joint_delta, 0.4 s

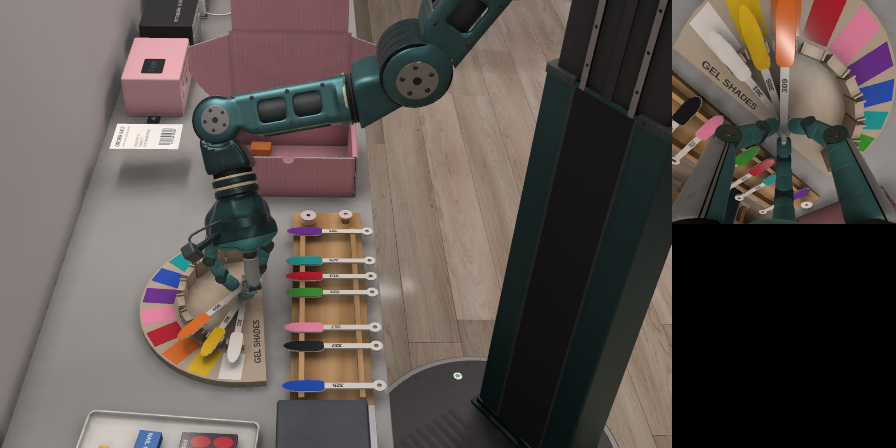R joints 34 24 54 37 -93 67, 445 -164 48, 0 0 -100, -24 -97 0, 14, tips 0 -15 152, 13 7 152, -13 8 152. Torso joints 812. Base. Camera 869 624 897, -46 -62 -64, -82 58 3

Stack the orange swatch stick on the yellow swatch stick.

R500508466499521484486t500504498i496496498m503498498 B500500500
